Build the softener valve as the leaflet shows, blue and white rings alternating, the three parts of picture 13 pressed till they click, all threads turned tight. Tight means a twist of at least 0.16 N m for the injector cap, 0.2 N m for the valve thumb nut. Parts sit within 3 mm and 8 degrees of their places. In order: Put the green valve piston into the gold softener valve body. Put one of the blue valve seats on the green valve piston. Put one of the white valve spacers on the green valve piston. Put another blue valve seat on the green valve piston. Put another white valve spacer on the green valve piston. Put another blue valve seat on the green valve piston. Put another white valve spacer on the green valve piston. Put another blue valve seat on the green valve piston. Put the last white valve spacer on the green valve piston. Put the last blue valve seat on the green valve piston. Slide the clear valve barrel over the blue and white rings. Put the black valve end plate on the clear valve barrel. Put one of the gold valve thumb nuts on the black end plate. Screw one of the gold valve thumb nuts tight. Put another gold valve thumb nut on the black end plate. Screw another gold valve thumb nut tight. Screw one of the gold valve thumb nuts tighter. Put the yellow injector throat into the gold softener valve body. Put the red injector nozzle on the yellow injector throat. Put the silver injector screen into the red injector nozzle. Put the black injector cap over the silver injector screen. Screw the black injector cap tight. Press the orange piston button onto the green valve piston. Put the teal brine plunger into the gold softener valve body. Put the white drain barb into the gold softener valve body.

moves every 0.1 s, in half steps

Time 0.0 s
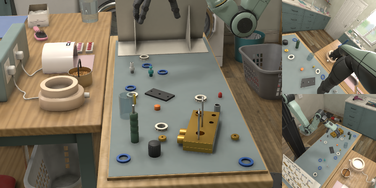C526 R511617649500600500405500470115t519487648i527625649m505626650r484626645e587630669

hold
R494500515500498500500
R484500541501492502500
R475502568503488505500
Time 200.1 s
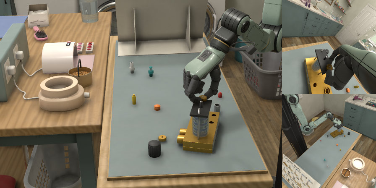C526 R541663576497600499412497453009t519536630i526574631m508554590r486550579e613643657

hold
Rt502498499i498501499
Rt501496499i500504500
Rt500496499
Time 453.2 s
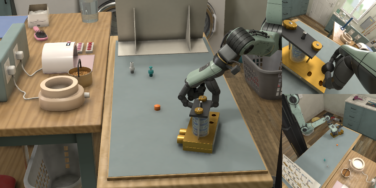C526 R542681596500600498402501519021t520529629i523583631m508554575r486550568e619644665

Rt500490502i498510500m500499507r500499506
Rt500493504i498509503m500499510r500497507
Rt501497503i499504503m500499509r500498508
Rt501500501m500500506r500500506
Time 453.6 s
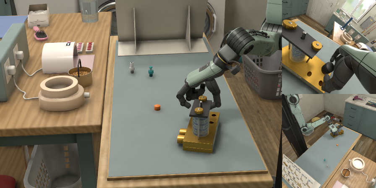C526 R542681596501600498402501519034t520520633i521593634m508552585r486548575e619644665

Ri500499500m500500504
hold
Rr500500501
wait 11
R500500500500498500500
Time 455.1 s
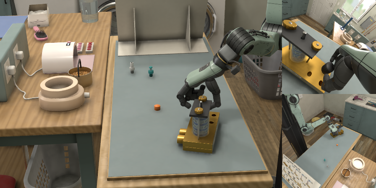C526 R542681596501600498402501519033t521520632i521592634m508552589r486549580e619644665

R500500500500496500500
R500500500500496500500
R500500500500496500500
R500500500500496500500
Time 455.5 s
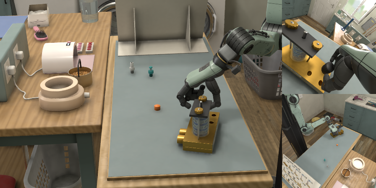C526 R542681596501600499401501516033t521520632i521592634m508552589r486549580e619644666

hold
R500500500500496500500
hold
R500498500500496500500
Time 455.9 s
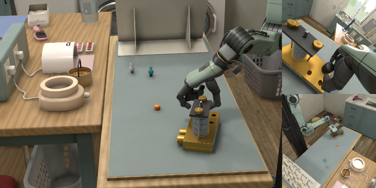C526 R542681596501600499401501513033t521520632i521592634m508552589r486549580e620644666

hold
R500500500500496500500
hold
hold
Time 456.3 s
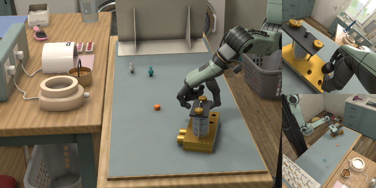C526 R542681596501600499401501510033t521520632i521592634m508552589r486549580e620644667

R500502500500502502500t501502497i501498497
R500502500501506502500t501505496i501495496
R500502500502508500500t501505497
Rt500504499i500496499
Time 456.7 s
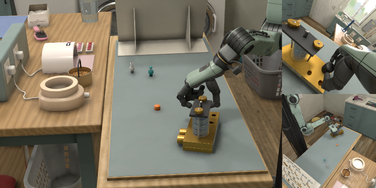C526 R542681596500600499401500514027t522524629i522588630m508552589r486549580e619644666

R500500500500504500500t500502500i500495500
R500500500500506500500
R500500500500512500500t500503500i500495500
R500498500502518500500t500504500i500495500
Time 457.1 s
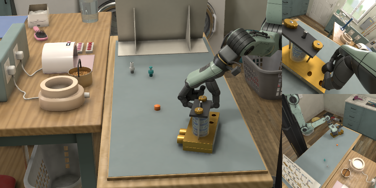C526 R542681596500600499402500520021t522527629i523583630m508552589r486549580e619644665

R500498500502526500500t500504500
R502500499500534500500t500501499i500498499
R502500499500538500500t501506498i501494497m500500497r500500498
R502500500500536498500t502510496i502489495m500500496r500500496
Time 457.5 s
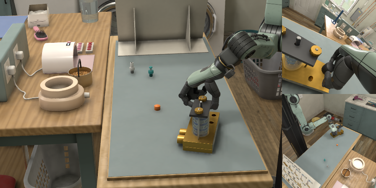C526 R542681596499600500410499543018t521529628i523580630m508552589r486549579e615643659

R500500498500520498500t502511496i502488495m500500496
R500498500500506500500t502512496i502487495m500500496r500500497
Rm500500496r500500497
Rt503512496m500500496r500500497
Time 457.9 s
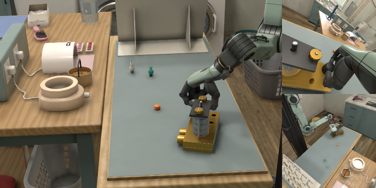C526 R542681596499600499414500551016t520531628i523580630m508552583r486549574e614643657

R500500500m500500496r500501497
Rt502507498i501491497m500500499r500500499
Rt500501500i500498500m500500502r500500501
Rt500499500i500501500r500499502
hold
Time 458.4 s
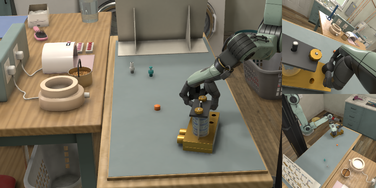C526 R542681596499600499414500551018t520530629i523582631m508552582r487549574e614643657

Rt501498499i500501499r500500501
hold
Rt500495500i499504500
Rt501493501i499506500m500500503r500500502
Rt501496500m500500505r500500504
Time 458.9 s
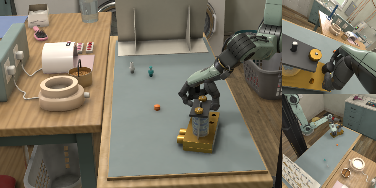C526 R542681596499600499414500551027t521523629i522587630m508552584r486549575e614643657

Ri500502500m500500505r500500504
Rt501501500m500500504r500500503
Rt501501500
Rr500500501
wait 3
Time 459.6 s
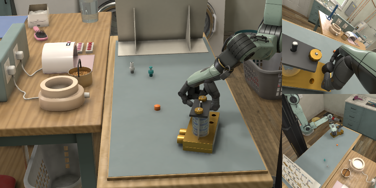C526 R542681596500600499414500551027t522524628i522588630m508552589r486549579e614643657

R500480500t500499500i500501500m500500501
R499458504t499496504i499504504
R488448514500498500500t497495506i498505506
R473450526500494498500
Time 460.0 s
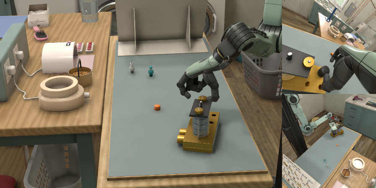C526 R540672598499600499413500550033t520520633i521593635m508552590r486549579e613642656

R454474544502488499500t499499502
R438504559502482500500
R434524566500480502500t501500500
R437532565500482502500
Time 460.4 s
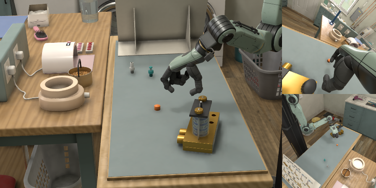C526 R527673611500600500407501538034t520519634i521593636m508552590r486549579e614643661

R438538561500490502500
R435540554500496502500
R437538546501496502500
R441534539501494502500
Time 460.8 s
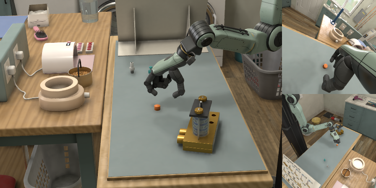C526 R513681622501600500406501533034t521519634i521593636m508552590r486549579e613643663

R456534528500492502500
R471534518500494502500
R486522507
R498508501
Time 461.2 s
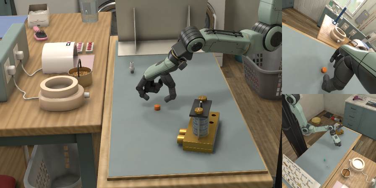C526 R507687626501600500404501530034t521519634i521593636m508552590r486549579e611643663

hold
hold
R499506498t501502497i501498497
R499514496t501505494i501495494
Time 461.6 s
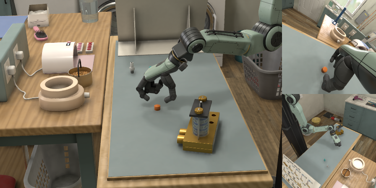C526 R507688626500600500404500530032t521521632i521591634m508552590r486549579e611643664

R499522496t501505495
R499526498500500502500i501496498
R498526500t501502500i501496500
R500524500i501495500
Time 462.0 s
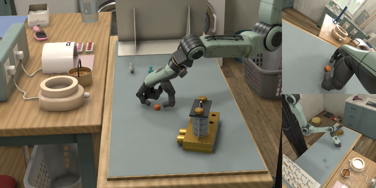C526 R507693625500600500404500530025t522525629i522586631m508552590r486549579e612643664

R500516500500500500500t500502500i500495500
R500510500t500504500i500495500
R500504498t500505500i500495500
Rt500504500i501495500
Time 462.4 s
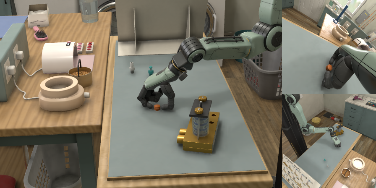C526 R507696625500600500404500530017t522529629i523579631m508552590r486549579e612643664

Rt500503500i501495500
Rt500503500i501495500
Rt500503500i500495500
Rt500504500i500495500
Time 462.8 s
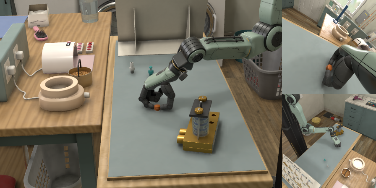C526 R507695625500600500404500530010t523533629i524573631m508552590r486549579e612643664

Rt500504500i501495500
Rt500501499i500498499
Rt500505497i501495497m500500497r500500498
Rt501509496i502492495m500499496r500500496
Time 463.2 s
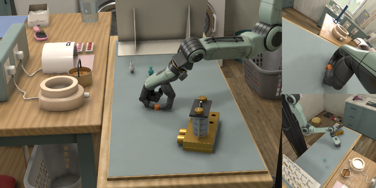C526 R507695625500600500404500530007t523535628i524571631m508552588r486549578e612643664

R500498500t501509496i502491495m500500496
R500480498t501510496i502489495m500500496r500500497
R506462493m500500496r500500497
R516452475m500500496r500500497
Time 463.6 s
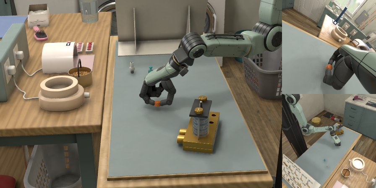C526 R508690624499600500404500530006t523537628i525572631m508552583r486549574e612643664

R528448455m500500496r500501497
R534446438502498500500m500500496r500501497
R538446431502496500500
R538444429500496500500m500501497r500501497
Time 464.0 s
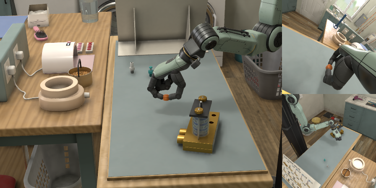C526 R516678610498600500404498528006t523537628i525572631m508552578r486550570e611643660

R536442429498494500500
R538442431
R540444432500498498500m500501499r500501499
R541444428
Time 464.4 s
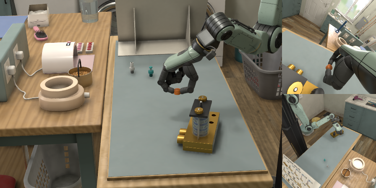C526 R523666597497600500403498526007t523537628i525572631m508553576r486551568e608641653

R541448426500498498500
R542454424500496500500
R542462422
R537474425500496498500
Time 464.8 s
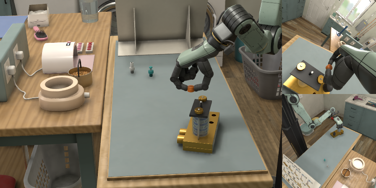C526 R533655577497600500403497524007t523537628i525572631m508554576r486551568e605638642

R532486430500496498500
R524506446500496500500
R515520465
R508516483
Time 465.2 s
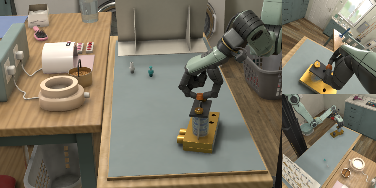C526 R538657567497600501402497521007t523537628i525572631m508554576r486551568e605636635

hold
hold
hold
R500502500
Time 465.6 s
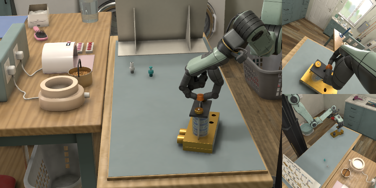C526 R538657567497600500402497521007t523537628i525572631m508554576r486551568e605636635

R500502500499500498500
R502502500499500496500
R502504500
R500506500
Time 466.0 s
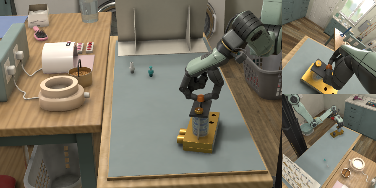C526 R538658567499600500402499521007t523537628i525572631m508554576r486551568e605636635

R500506500
R500506500
R500506500
R500506500t501508497i501488494
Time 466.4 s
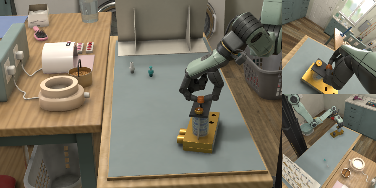C526 R538659567499600500402499521007t523537628i525572631m508554576r486551568e605636635

R500506500
R500504500
R500504500
R500504500
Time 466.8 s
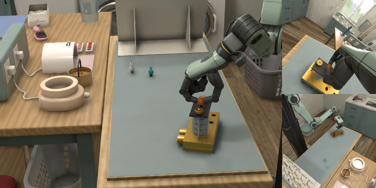C526 R538660567499600500402499521007t523536629i524571631m508554576r486551568e605636636

hold
hold
hold
R500502502
R500506502t501514494i503484490
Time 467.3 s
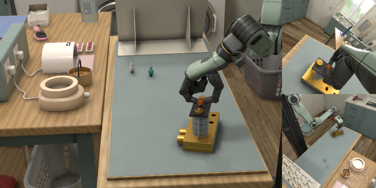C526 R538661567499600500402499521007t523536629i524571631m508554576r486551568e605637636

R500508500t502517493i504481489
R500510500t502517492
R500512500i504481489
R500514500
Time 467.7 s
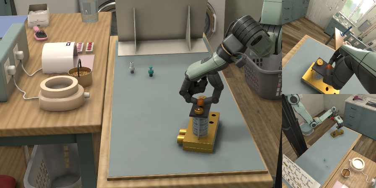C526 R538661567499600499402499521007t523537628i524571630m508554576r486551568e605637636

R500516500
R500518500
hold
hold
R500512500
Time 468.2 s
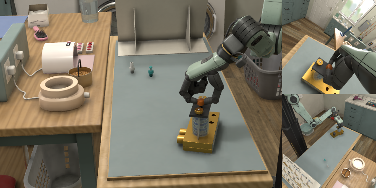C526 R538661567498600499402499521007t523537628i524571630m508554576r486551568e605637636

R500506500
hold
R500506500
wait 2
R500500500
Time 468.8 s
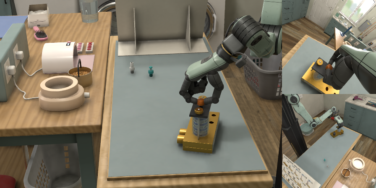C526 R538661567499600500402499521007t523537628i524571630m508554576r486551568e605637636

R500494500
R500494500
hold
hold
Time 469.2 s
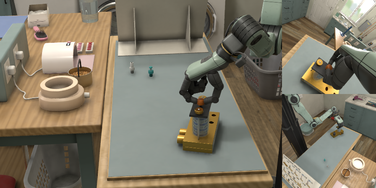C526 R538661567499600500402499521007t524536629i524571631m508554576r486551568e605637636

Rt500509497i502490495
R500498500t499500500i500499500
R500500500t500499500i500501500
hold
Rt500499499i500500499
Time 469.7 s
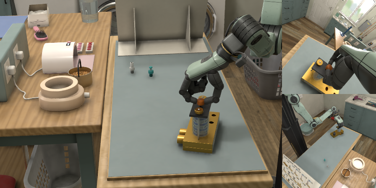C526 R538661567499600500402499521010t523535629i524573631m508554576r486551568e605637636

Rt500499499i500501499
R500500500t500495500i499505500m500500501r500500501
R500498500t500494500i499509499m500499506r500498505
R500486500t499496500i499506500m500500507r500499506
R500476500t499500500m500500507r500499507
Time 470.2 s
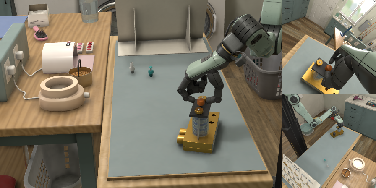C526 R538660567499600500402499521019t523529629i523581630m508553581r486550572e605636635

R500482500t499503500i500499500m500500507r500499506
Rt500504500i500499500m500499506r500499505
Rr500499503
Rt500501500m500500502
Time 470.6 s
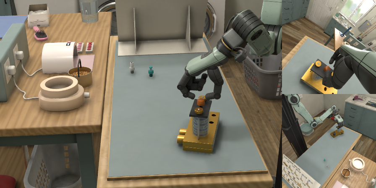C526 R538657567499600500402499521015t523533629i523580631m508552589r487548579e605636635

hold
Rt500497504i499505506
Rt500485515i497518516
Rt501471520i497534518
Rt499466514i499533510
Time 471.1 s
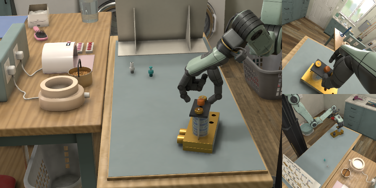C526 R538657567499600500402499521042t523517645i520602648m508553589r487548579e604636635

Rt497471503i500523500
hold
Rt498493498
Rt499497499
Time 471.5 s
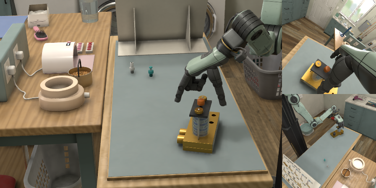C526 R538657567499600500402499521081t520489648i520624648m508553589r487548579e604636635

hold
R500496510t500507501i500491502
R496490534t500511501i500488502
R491488562t500512501i500487501
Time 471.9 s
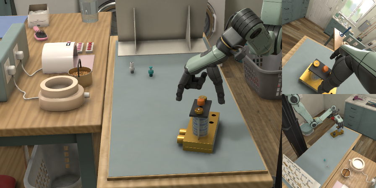C526 R538656570499600500402499521071t520494649i520616650m508553590r487548579e605637637

R489494586t500511500i500489500
R486502598500502500500t500510500i500490500
R483508601t500511500i500490500
R479512602502502500500t500511500i500489500
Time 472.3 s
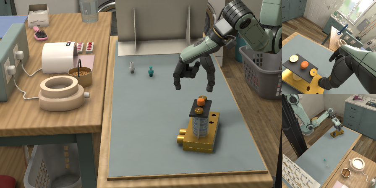C526 R535656588499600499402499522053t520506649i520604650m508553590r487548579e609641650

R477514601502504500500t500511500i500489500
R475514599t500510500i500495500
R475516599502504500500t500503500i500495500
R474518599502504500500t500502500
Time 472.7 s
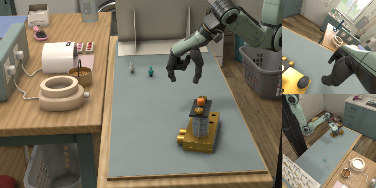C526 R530660613500600500403500524034t520519649i520592650m508553590r487548579e615643663

R472518598502504500500t500503500
R470518598500506500500t500506499i500494499m500500499
R470520598500506502500t500500499i500499500m499500500
R470520598501506502500t500501500
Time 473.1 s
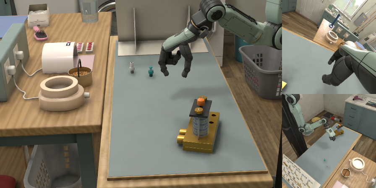C526 R523664635500600499404500527028t520523648i520587650m508553589r487548579e621644669

R470518598502506500500m500500501
R470518598502506500500t500501501
R468518597501506502500
R468518597501506502500
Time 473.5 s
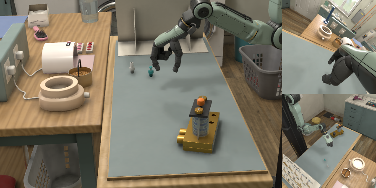C526 R516668657500600499405500531029t519523649i520589650m508552590r487548579e624644670

R467516599502506500500
R467516599502506500500
R468516597504506501500
R468516595504506501500
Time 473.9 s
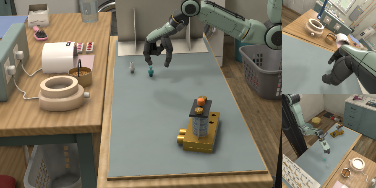C526 R510671679500600499406501535029t519523649i520589650m508552590r487548579e620644670

R468516589
R473518576501504502500
R479522559
R486522540
